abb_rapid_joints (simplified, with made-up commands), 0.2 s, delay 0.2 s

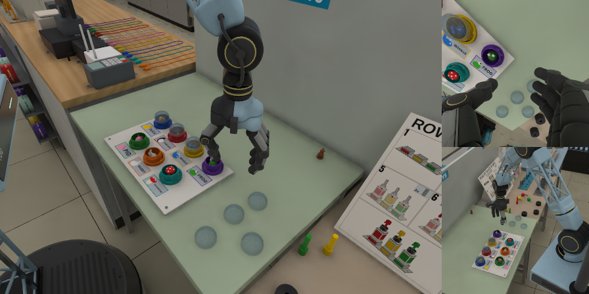R joints 2 34 -16 115 16 32 6, 636 -154 103, 2 -1 -100, 82 -57 3, 72, tips 0 -49 175, 30 46 178, 0 46 178, -30 46 178. Torso joints 531. Base. Camera 381 -567 548, 35 67 -65, 90 -44 2
MoveAbsJ [2.2,33.8,-15.6,114.9,15.6,31.8,6.4], v10, fine, tool0;
g_MoveTo 71.7;
Set_thumb [0.0,-48.6,175.2];
Set_index [30.3,46.0,177.7];
Set_middle [0.0,46.4,178.1];
Set_ring [-30.3,46.4,177.7];
Set_torso [530.9];
Set_base [0.0,0.0,0.0];

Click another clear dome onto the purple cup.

MoveAbsJ [7.3,39.2,-16.7,109.0,18.3,32.4,7.8], v200, fine, tool0;
g_MoveTo 72.8;
Set_thumb [0.0,-49.1,175.3];
Set_index [30.3,46.4,177.8];
Set_ring [-30.3,46.8,177.7];
Set_base [0.1,0.0,0.0];
